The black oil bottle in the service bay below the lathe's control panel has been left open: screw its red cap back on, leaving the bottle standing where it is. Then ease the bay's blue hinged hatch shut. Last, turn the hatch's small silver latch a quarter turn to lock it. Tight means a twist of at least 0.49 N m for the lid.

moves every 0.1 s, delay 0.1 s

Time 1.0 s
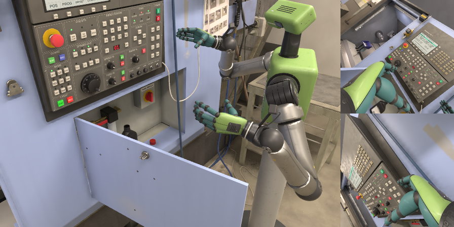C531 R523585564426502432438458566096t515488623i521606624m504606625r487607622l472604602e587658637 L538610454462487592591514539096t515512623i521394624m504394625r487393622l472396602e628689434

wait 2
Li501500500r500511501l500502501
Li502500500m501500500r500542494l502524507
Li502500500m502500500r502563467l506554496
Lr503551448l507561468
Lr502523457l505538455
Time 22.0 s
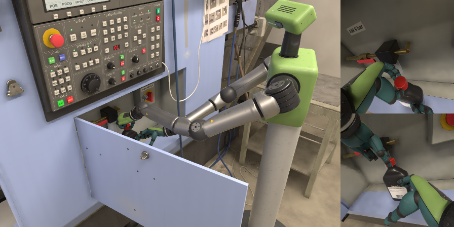C531 R462728557434558452435489575096t515488623i521605624m504605625r487607622l472604602e581675595 L440707566493594533598513483030t515477624i525429626m506434625r490457556l478458551e532663491

L502503501504500500500t500502500i501499500m500499500
L502502502504500500500t500502500i500499500m500499500
L502502502504498500500t500503500i500499500m500498500
L503502503503489500500t500507500i499493499m500489499r500502503l500501503
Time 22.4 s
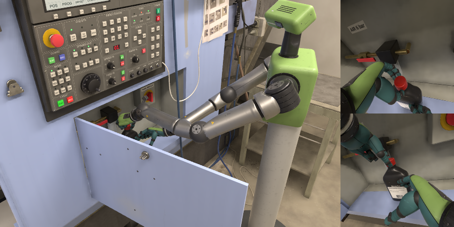C531 R462728556434558452435489575096t515488623i521606624m504606626r487607622l472604602e581675595 L440707567493592538598514484036t515480624i526426626m507431625r490457556l478458551e533665489

Rm500502499 L503501502502479500500i498492499m500488499r500501503
L503500502502469501500t500504501i498495500m500489500r500502506l501502506
L502500501503463502500i499500501m500497501l500501504
L502500502503460503500m500501501l500500502e509503535
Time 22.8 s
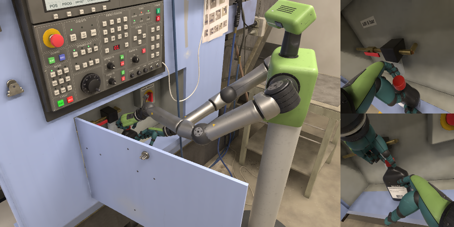C531 R462728556434558452435489575096t515488623i521606624m504606625r487607622l472604602e581675595 L441708567479591537597514519052t514486624i524419625m507418625r490459561l478460555e537670496

L502499502502460504500t501499500i500502500m500503500r500500502l500500502
L501498502501466504500r500500502
L501499502501472503500r500500502
L500499501500484501500r500500502l501500502
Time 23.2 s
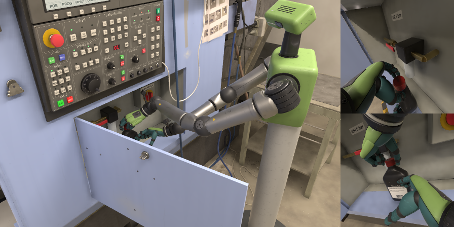C531 R462728556434558452435489575096t515488623i521606624m504606625r487607622l472604602e581675595 L441708568459588523573517566049t515485624i524422626m507421625r490459564l478461558e540666514

Rm500502500
hold
L500499500500499500500r500501501
Rm500502500
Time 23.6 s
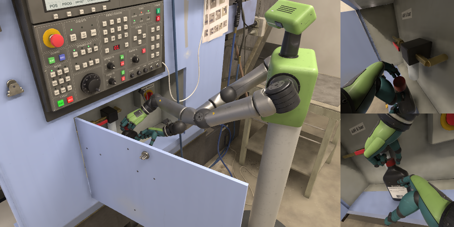C531 R462728556434558452435489575096t515488623i521606624m504606625r487607622l472604602e581675595 L441708568457588519567517572049t515485624i524422626m507421625r490459565l479461560e540664516

hold
Lt500497500i500503500m500502500
Lt500492500i500509500m500508500
Lt500488500i500512500m500512500
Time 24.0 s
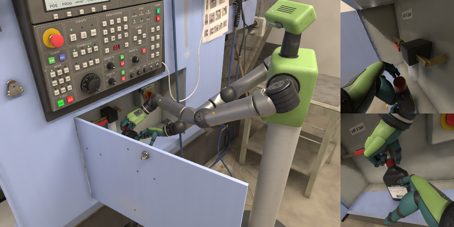C531 R462728557434558452435489575096t515488623i521606624m504607625r487607622l472604602e581675595 L441708568456588519566517573046t515484624i524423626m507422625r490460566l479461560e540664517

Lt500489500i500512500m500512500
Lt500495499i499504499m500501500
Lt501480494i498511496m499505497r500500498l500500498
Lt503466487i498518494m499511494r500500497
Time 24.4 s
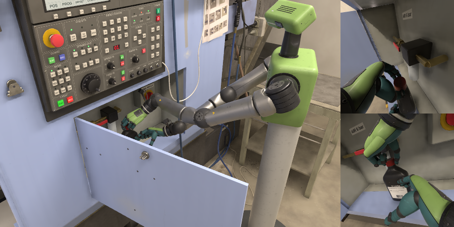C531 R462728557434558452435489575096t515488623i521606624m504607625r487607622l472604602e581675595 L441707568456588519566517573034t515479625i524429626m507430625r490460566l479461560e540664517

Lt504463486i498521494m499514494r500500497l501500497
L500500500t504462485i497524493m500516494r500500497
L500501499r500500497l501499498
Rm499502499 L499503499499502501500r500500497l500500498
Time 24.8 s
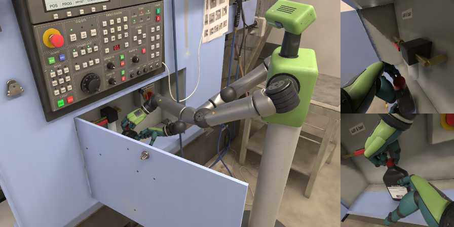C531 R462728557434558452435489575096t515488623i521606624m504606626r487607622l472604602e581675595 L441708568457588519566517573031t515476624i524429626m506431624r490460562l479461556e540664517

L499504498499510501500r500500497l500500498
L499504498500519500500
L499504497500527499500r500499497l500499498
L499504497500534500500e496514452
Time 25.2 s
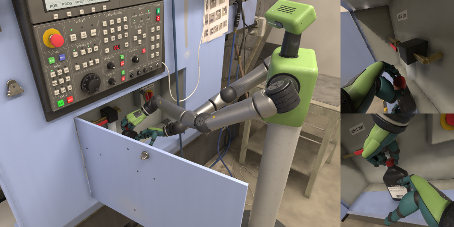C531 R462728556434558452435489575096t515488623i521606624m503608625r487607622l472604602e581675595 L441708568461588527579517559031t517476624i524428626m506431624r490460559l479460554e540670505

Rm501500500 L499504497500538500500e493506451
L499504498500539500500t502463485r500499499l500499498e491496459
L499504498500536500500
Rm501500500 L499504498500532500500
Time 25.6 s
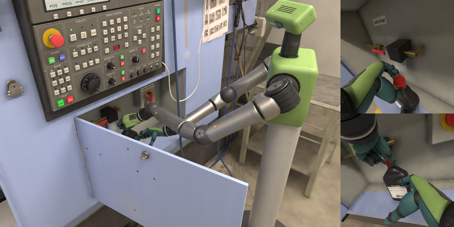C531 R462728557434558452435489575096t515488623i521606624m504607625r487607622l472604602e581675595 L440708567480588543598517509031t517476624i524428626m506431624r490459557l478459552e536669488

L499504499500528499500t501464485r499499499
L499504499500525499500
L499504499500519500500
R499500500m500501501 L500503499501510500500
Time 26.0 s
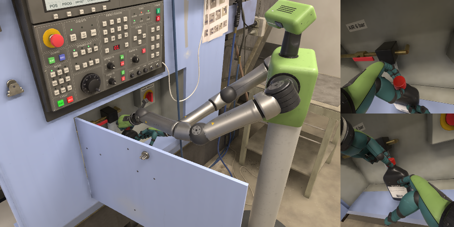C531 R462728556434558452435489575096t515488623i521606624m504606625r487607622l472604602e581675595 L440708567499588547594517471031t516476624i524428626m506431624r490458556l478458551e531662487

hold
Rm500502500 L501504500500501500500
hold
hold
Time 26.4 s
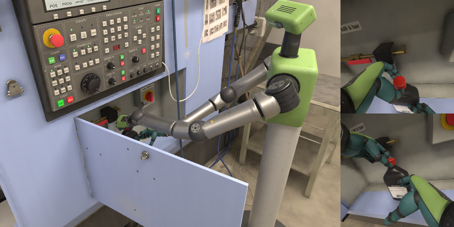C531 R462728556434558452435489575096t515488623i521606624m504605626r487607622l472604602e581675595 L440708567501588548592518466031t516476624i524428626m506431624r490458556l478458551e531662487

Rm500503499 L501503499t500479494i499514497m500509497
L501502500t500498500i500501500m500501500
L500501500t500501500i500499500m500499500
Lt500501500i499499500m500499500
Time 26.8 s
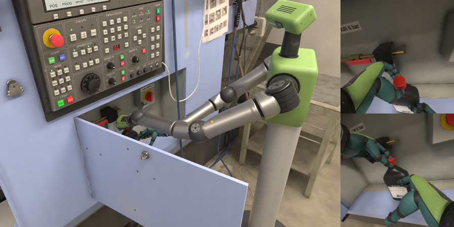C531 R462728556434558452435489575096t515488623i521606624m504606625r487607622l472604602e581675595 L440708567501588548592517466034t516477624i525427626m506430625r490458556l478458551e531662488

L501500500t500501500i499499500m500498500
Rm500503500 L501500500500498500500t500502500i499498500m500498500
L501500500500490500500t499508500i500494499m500492500r500501502l500501502
L502501501500482500500i500494499m500491500r500501506l501503503e507512494
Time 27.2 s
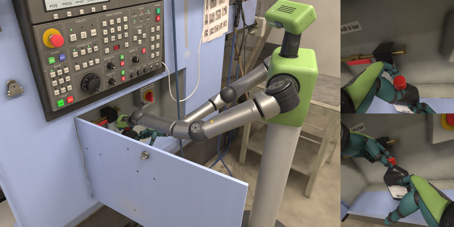C531 R461728556434558452435489575096t515488623i521606624m504607625r487607622l472604602e581675595 L440708567500588548593517469039t516479624i524423626m506427625r490458556l478458551e532663486

L503500501500476500500t499505500i500497499m500494500l501502505
L503500502500472500500i500501500m500499500l500501503
L502499502500469501500m500502500r500500502l500500502
L502499503500465500500r500500502l501501502
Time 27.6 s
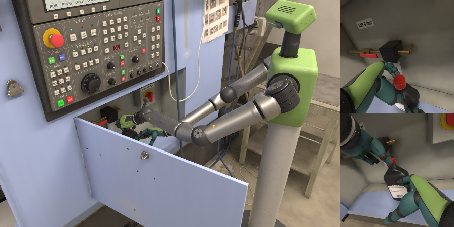C531 R462728556434558452435489575096t515488623i521606624m504607626r487607622l472604602e581675595 L441708567483588544598517505050t515485624i524420625m506420625r490459562l478461556e536670489

L502499503500459500500r500500502l501500502
Rm499501499 L502499504500459501500r500500502e506493551
L501499503499464501500r500500502l500500502
L500499502499476500500
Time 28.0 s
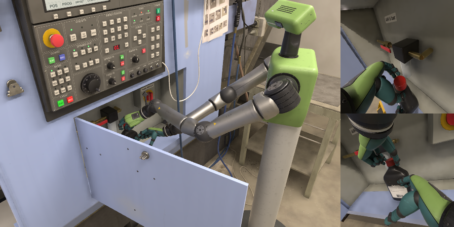C531 R462728556434558452435489575096t515488623i521606624m504607625r487607622l472604602e581675595 L440708568461587529581517557049t515486624i524421626m506421625r490459565l479461558e539668508

L501500502499489500500l500500501
hold
Rm500501500
hold
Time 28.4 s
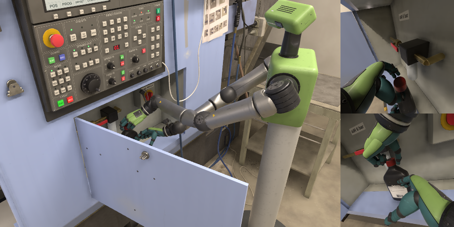C531 R462728556434558452435489575096t515488623i521606624m503607625r487607622l472604602e581675595 L440708568457587522571518568049t515486624i524421626m506421625r490459566l479461559e540666513

Rm501501500
Lt500497500i500504500m500503500
Lt500491500i500509500m500508500
Lt500488500i500512500m500511500
Lt500489500i500512500m500511500
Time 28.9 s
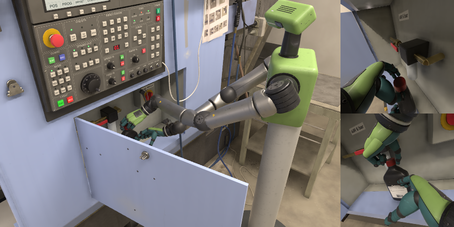C531 R462728556434558452435489575096t515488623i521606624m504607625r487607622l472604602e581675595 L441708568457588522571518568039t515481624i524427626m506427625r490459566l479461559e540666513

Lt501494499i499503499m500501499
Lt502479494i498510497m499505497r500500498l500499498
Lt504464487i497516494m499512494r500500497l501500497
Lt504463486i498519494m499514494l501499497
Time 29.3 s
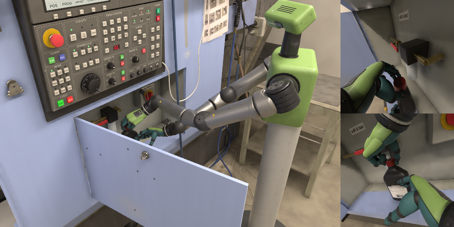C531 R461728557434558452435489575096t515488623i521606624m504607625r487607622l472604602e581675595 L441708568457588522571518568033t515478624i524429626m506431624r490459565l478461558e540666513

Rm500499500 L500500499500500500500t504462485i498523493m500517494r500500497l501499497
L500501499500500499500r500500497
L500502498500503499500l500500498
L500503498500511499500r500500497l500500498
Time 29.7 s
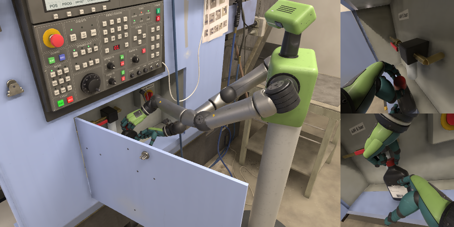C531 R461728556434558452435489575096t515488623i521606624m504607625r487607622l472604602e581675595 L441708568458588522571517568031t516477624i525429626m506432624r490459561l479460555e540666512

L500504498500520500500
L499504497500529500500t502463485r500499497l500499498
L499504497500535500500
L499504497501538499500e492500456
